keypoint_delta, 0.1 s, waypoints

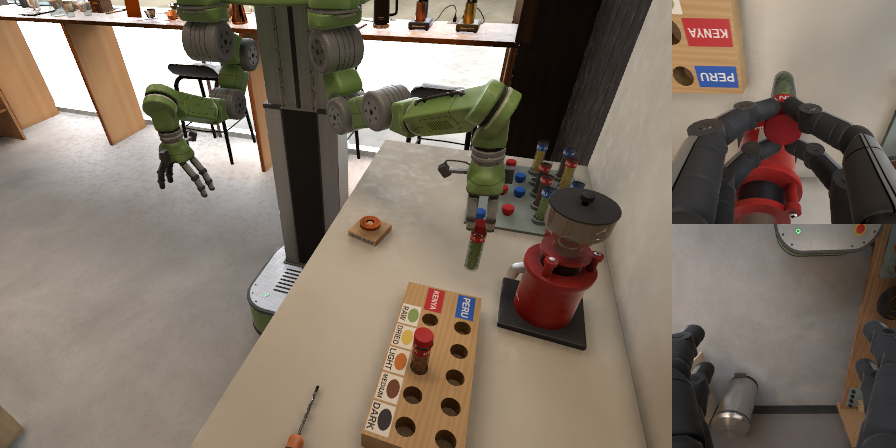R -463 613 1010, 0 100 0, 94 0 -34, 126, tips 18 -74 147, 18 74 147, -18 74 147, -18 -74 147. L 287 521 672, 9 100 -3, 35 -1 94, 1, tips 20 6 146, 18 -11 146, -18 -9 146, -18 8 146. Base. Camera 711, -2 61 79, 100 3 0

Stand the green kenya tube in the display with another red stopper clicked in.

R499499500501501499501500499 L418492408497500493501500501t498489494i500518491m500517492r500483492 B500500500
